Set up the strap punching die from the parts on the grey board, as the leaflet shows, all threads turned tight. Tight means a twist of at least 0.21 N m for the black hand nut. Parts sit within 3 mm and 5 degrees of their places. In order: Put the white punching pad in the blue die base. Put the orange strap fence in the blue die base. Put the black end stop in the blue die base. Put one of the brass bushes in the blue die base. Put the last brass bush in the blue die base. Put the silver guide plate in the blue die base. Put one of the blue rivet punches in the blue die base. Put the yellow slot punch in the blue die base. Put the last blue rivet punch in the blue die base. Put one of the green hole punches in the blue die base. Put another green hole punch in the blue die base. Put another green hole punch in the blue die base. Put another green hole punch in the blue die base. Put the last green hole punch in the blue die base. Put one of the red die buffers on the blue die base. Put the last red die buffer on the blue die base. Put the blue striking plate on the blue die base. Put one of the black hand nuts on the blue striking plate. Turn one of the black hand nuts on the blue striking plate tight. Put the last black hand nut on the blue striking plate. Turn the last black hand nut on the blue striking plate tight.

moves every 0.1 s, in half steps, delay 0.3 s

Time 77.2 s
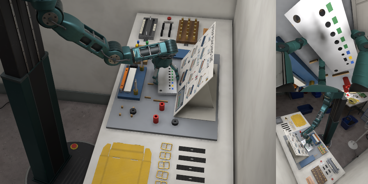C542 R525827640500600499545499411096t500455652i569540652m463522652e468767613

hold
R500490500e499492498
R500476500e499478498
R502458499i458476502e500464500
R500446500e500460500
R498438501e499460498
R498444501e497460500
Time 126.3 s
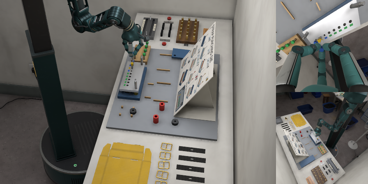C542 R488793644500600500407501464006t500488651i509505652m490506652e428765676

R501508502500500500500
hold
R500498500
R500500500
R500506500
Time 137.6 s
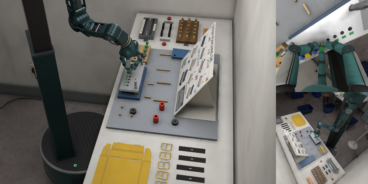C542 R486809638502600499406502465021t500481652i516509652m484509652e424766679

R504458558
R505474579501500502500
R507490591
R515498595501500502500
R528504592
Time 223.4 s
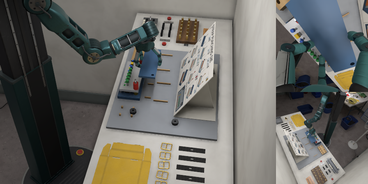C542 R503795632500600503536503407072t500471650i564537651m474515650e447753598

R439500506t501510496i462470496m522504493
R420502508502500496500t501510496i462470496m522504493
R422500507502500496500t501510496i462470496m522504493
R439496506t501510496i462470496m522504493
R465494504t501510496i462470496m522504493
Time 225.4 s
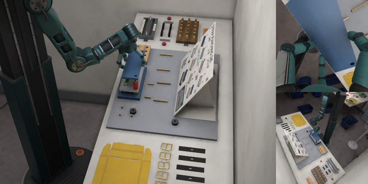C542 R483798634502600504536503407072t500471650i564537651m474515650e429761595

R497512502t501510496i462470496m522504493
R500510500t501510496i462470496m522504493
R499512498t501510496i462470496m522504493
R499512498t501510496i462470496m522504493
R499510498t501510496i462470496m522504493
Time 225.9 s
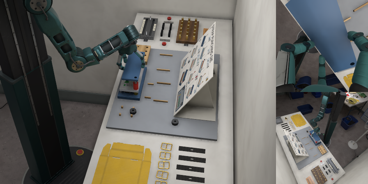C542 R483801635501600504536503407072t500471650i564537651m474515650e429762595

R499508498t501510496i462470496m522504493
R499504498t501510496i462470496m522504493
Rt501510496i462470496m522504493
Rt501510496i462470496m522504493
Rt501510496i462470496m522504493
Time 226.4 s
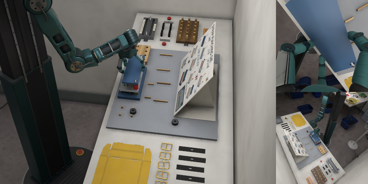C542 R483806635501600503536503407072t500471650i564537651m474515650e427762595

Rt501510496i462470496m522504493
Rt501510496i462470496m522504493
R500490500t501510496i462470496m522504493
Rt501510496i462470496m522504493
Rt501510496i462470496m522504493
R500490500t501510496i462470496m522504493
Rt501510496i462470496m522504493
Rt501510496i462470496m522504493
R500498500502500499500t501505498i478483501m512501497
Rt500501500i498498501m501500500
Rt500499500i501500500m499500500
Rt500498500i501501500m499501500
Ri501501500m499501499
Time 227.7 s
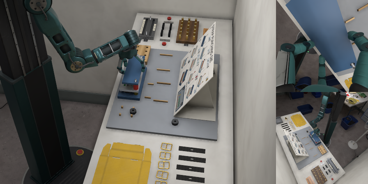C542 R483807635500600504536504407072t500471650i564537651m474515651e428762595

Rt500498499i501501500m499501499
Rt500486501i505503501m489506501
Rt500471501i508504501m476514501
Rt500464500i506503501m468518499
R496502498498500501500t500475500i502501501m475514499
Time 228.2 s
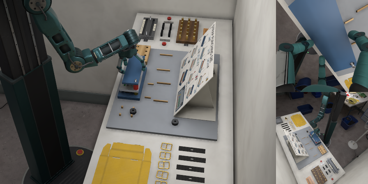C542 R483806635502600505536504407080t500467650i567539651m471517651e428762595

R496502498t500486500m484509500
Rt500493501
hold
hold
Rm501500500
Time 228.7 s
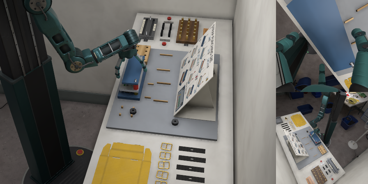C542 R483806635502600504536503407136t500429652i574543652m437536652e427762595

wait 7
Ri499499500
Ri498499500
Ri497498500
Ri497498500
Ri496498500
Rt500499500i499499500m502499500
R500490497500502500500t500505500i495497500m507496500
R504478495500504500500t500510500i491495500m511494500
R504472492500506500500t500510500i490494500m511494500
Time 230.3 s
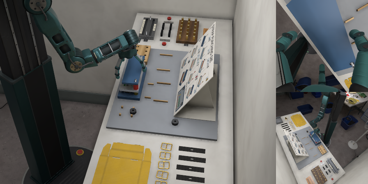C542 R483806635501600504536503407135t500426653i569540652m436537652e427762595

R504472492500506500500t500507500i490494500m511494500
R505476486500508500500t500505500i490494500m511494500
R510480480498512501500t500504500i490494500m511494500
R511486471498518501500t500506500i490494500m511494500
R514488466498522501500t500507500i490494500m510494500
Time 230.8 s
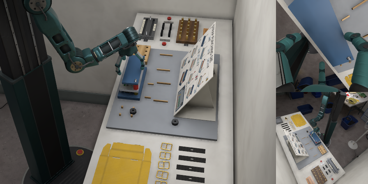C542 R484801633502600504532503405110t500436653i558533653m448530652e428762595

R515492463498524501500t500509500i490494500m510494500
R518492464500524500500t500509500i490494500m510494500
R516494462500524500500t500509500i490494500m510494500
R518498461498526501500t500511500i490494500m509495500
R518500461498526501500t500512500i489494500m504498500
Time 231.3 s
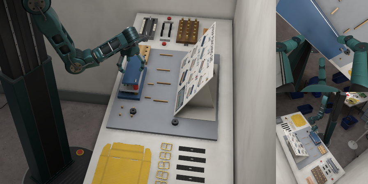C542 R487797626501600503515503401081t500445653i543525653m464521652e429762592

R518500461500524500500t500512500i490494500m503498500
R516500462500524500500t500512500i495497500m502499500
R515500461498526501500t500505500
R514502459498526501500t500508497i489494496m511493496
R512502460498526501500t500504500i498499500m501500500
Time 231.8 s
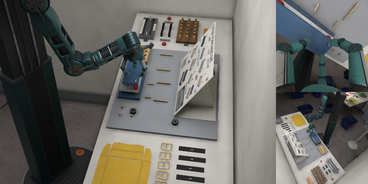C542 R492796615501600503492503400050t500462653i528516653m474515652e428762589

R510504460497526500500t500507498i493496497m506496497
R508504461499524498500t500498501i504502502m495503502
R500508460500524500500t500500501
R492510460498524501500
R490512460498524501500
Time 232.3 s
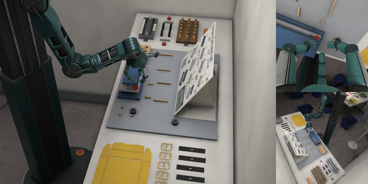C542 R496797604501600501467501406033t500473652i521512651m480512651e428762587

R490512460499524498500
R488518464497522500500
R487524470498518501500
R487528473500516500500
R485530474500516500500
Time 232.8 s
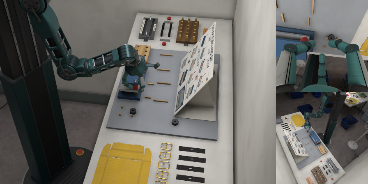C542 R494799593501600501446501416038t500473653i524514653m476514652e422764584

R487528477498514501500
R489526483498510501500
R493524488499506498500
R497522492
R498520497500502500500
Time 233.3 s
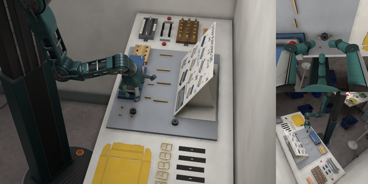C542 R490807585500600500434500425038t500473653i524514653m476514652e416765584

R499520498
R499514498
hold
hold
hold
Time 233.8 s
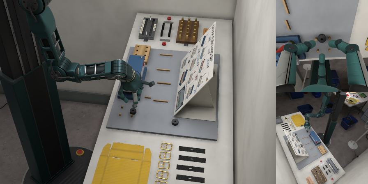C542 R489813583500600500431500428038t500473653i524514653m476514652e413765584

R503514500
R504532502
R504548502
R503554500
R500544500
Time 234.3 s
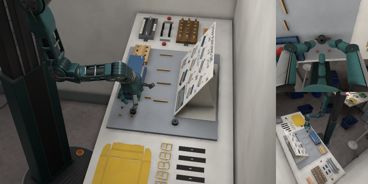C542 R489816583500600500431500428038t500473653i524514653m476514652e413765584

R500530500
hold
R500504500
hold
Rt500505500i495497500m504498500
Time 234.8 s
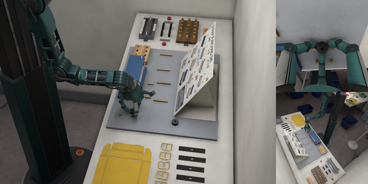C542 R490827583500600500431500428038t500473653i524514653m476514652e413765584

hold
Rt500505500i495497500m504497500
Rt500502499i497499499m502499499
Rt500505498i493496497m507496497
Rt500509496i488493494m512493494
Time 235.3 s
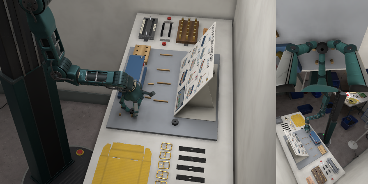C542 R490827583500600500431500428031t500477653i520512653m479512653e413765584

Rt500511495i485492492m514492493
hold
hold
Rt500510496
hold
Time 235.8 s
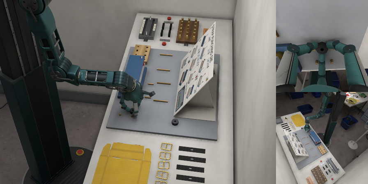C542 R490827583500600500431500428026t500479652i518510652m481511651e413765584

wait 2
R502472503
R503442508500496500500
R502420519500484500500
R503412533500472500500
R506414551500460500500
R507422562500450503500
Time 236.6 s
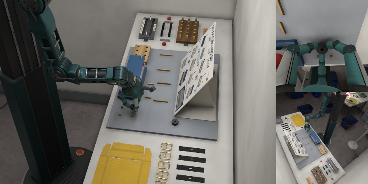C542 R490819585500600500433500426025t500479652i518510652m481511651e413765584

R510428568500446503500
R511434570501444502500
R508456567501446502500
R507480558501452502500
R504510538501468502500
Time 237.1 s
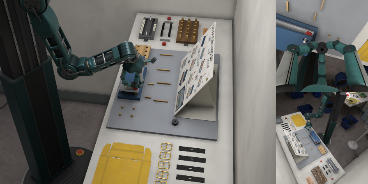C542 R492797600500600499470499405025t500479652i518510652m481511651e423763585

R502530516500486500500
R501524504502496499500
hold
hold
hold
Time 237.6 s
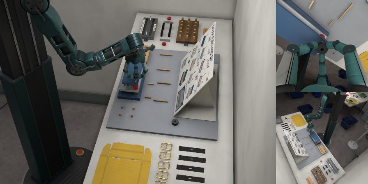C542 R493797611500600499501499400025t500479652i518510652m481511651e432761589

R499508498
R499514498502500499500
R499516498
R499514498
R499512498
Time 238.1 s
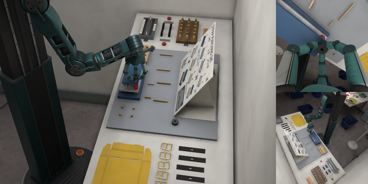C542 R493798611500600500501500400025t500479652i518510652m481511651e431761589

R500512500
hold
R501502502498508501500
R503500500498542501500
R503500500498580501500
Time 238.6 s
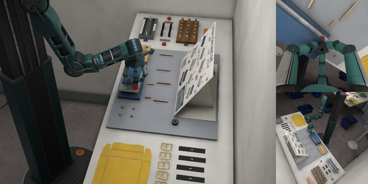C542 R493802610501600501501501400025t500479652i518510652m481511651e429762588

R500500500500598500500
R500500500500600500500
R500500500500602500500
R500500500500594497500
R501498502500558497500
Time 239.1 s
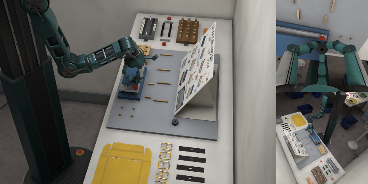C542 R493802610499600500444499417025t500479652i518510652m481511651e422764589

hold
R503500500500504500500
hold
hold
Rt500508497i490494496m510494496
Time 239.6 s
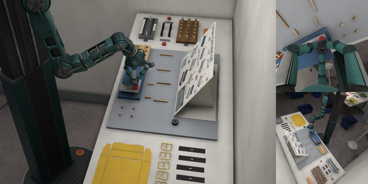C542 R493802611500600500409500459025t500480651i518510652m481511651e416765589

Rt500503499i496498499m503498499
Rt500499500i501500500m499500500
R500500500t500499500
R500500500t500498500i501501500m499501500
Rt500498500i502501500m498501500
Rt500497500i503501500m497502500
hold
Rt500497500i502501500m499501500
hold
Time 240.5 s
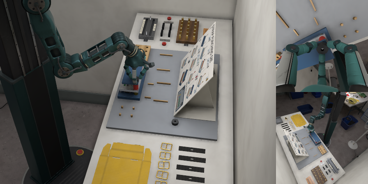C542 R493801611500600500409500459031t500477652i521512652m478512652e416765589

R500500500500492500500t500496500i503502500m498501500
R500500500498456501500
R499500498500420503500i502501500
R500500497501404502500
R502500499502398499500
R503500500500398500500
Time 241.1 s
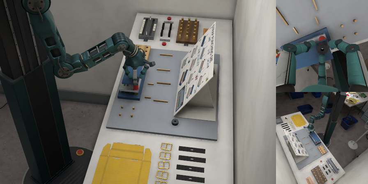C542 R493801611500600499415500447040t500472652i525514652m476514652e417765589

R504500499500406500500
R515498493500442500500
R524498489
R513498485501498502500
R501498482
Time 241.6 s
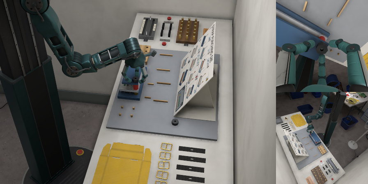C542 R493802610500600499491499400042t500471652i525515652m475515652e428762588

R503500480500500500500
R510502480t500501500
R510502477t500503500
R503500475t500504500
R493500475t500505499
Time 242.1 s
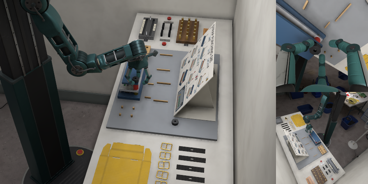C542 R497801607500600500501500400044t500468653i525515652m475515652e433761587

R483500478t500506499
R474500482
R464502490t500504499
R458502497
R462500506
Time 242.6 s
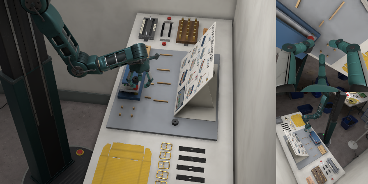C542 R498801601500600500500500400043t500470653i525515652m475515652e433760585

R469502516t500494501
R481502522t500492502
R491504524t500490502
R501502527t500489503
R509500526t500490503
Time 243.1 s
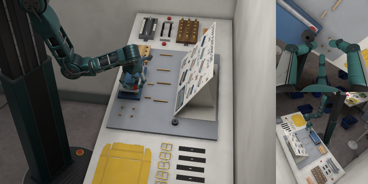C542 R489801600500600500500500400037t500478650i525515652m475515652e427763585

R517500522t500492503
R526500518t500495502
R531500511
R530500502t500501500
R526500495t500503499
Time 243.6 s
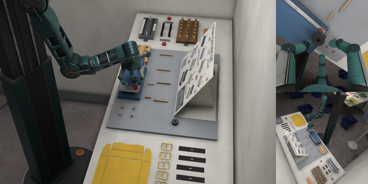C542 R489801606499600500501500400044t500467653i525515652m475515652e427763587

R520500487t500505498
R517500482t500505498
R510500480t500506498
R503500478t500507498
R493500475t500507498
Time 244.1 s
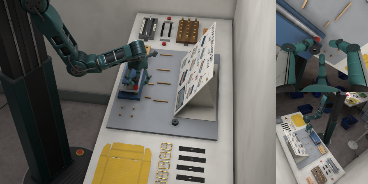C542 R496801606499600500501500400045t500466654i525515652m475515652e433761587

R483500475t500507498
R474500482t500507498
R464500490t500504499
R462500499t500500501
R464500510t500496502
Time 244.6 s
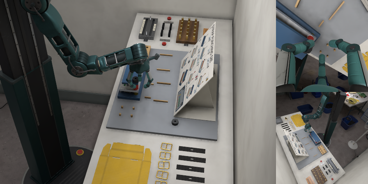C542 R498802601500600500500500400042t500471652i525515652m475515652e433760585

R472502516t500494503
R480502520t500492503
R488504524t500490503
R498504527t500489503
R509502528t500488503
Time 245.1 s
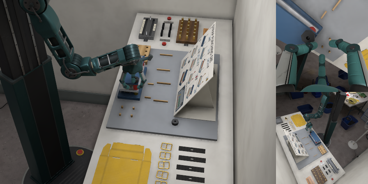C542 R490801600500600500500500400037t500479650i525515652m475515652e427763585

R518502527t500488503
R527500519t500492502
R533500510
R528500501t500502500
R524500495t500505499
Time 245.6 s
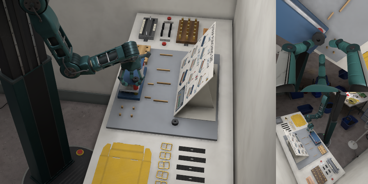C542 R489802606499600500501500400044t500468653i525515652m475515652e427763587

R520500487t500506498
R517500482t500505498
R509500478t500506498
R502500476t500507498
R492500476t500507498
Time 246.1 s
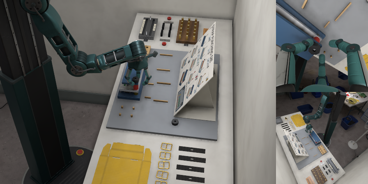C542 R497802606499600500501500400045t500466654i525515652m475515652e433760587

R482500476t500507498
R472500483t500506499
R466500491
R463500501t500499501
R466500508t500496502
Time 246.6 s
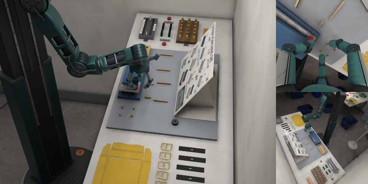C542 R498802600500600500500500400041t500472652i525515652m475515652e433761585

R471502515t500493502
R479502521t500491502
R488502527t500490503
R499502528t500489503
R509502528t500487504
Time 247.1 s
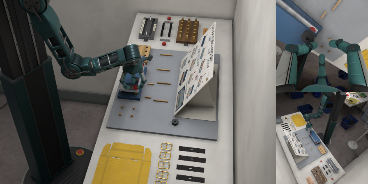C542 R490801600500600500500500400037t500479650i525515652m475515652e427763585

R519502525t500488503
R529500518
R530500510
R524500499t500504499
R522498493t500506499
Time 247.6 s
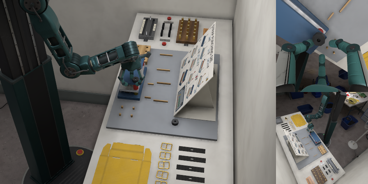C542 R489802606499600500501500400045t500466654i525515652m475515652e427763587

R514498495t500506499
Rt500506499
hold
Rt500506498
hold
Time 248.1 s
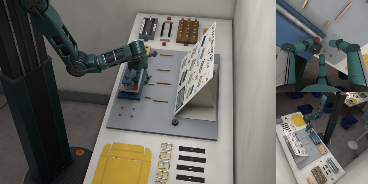C542 R496802607499600500501500400045t500467653i525515652m475515652e433761587

R504500489t500506498
R511500481
R509500476
R501500474t500507498
R491500474
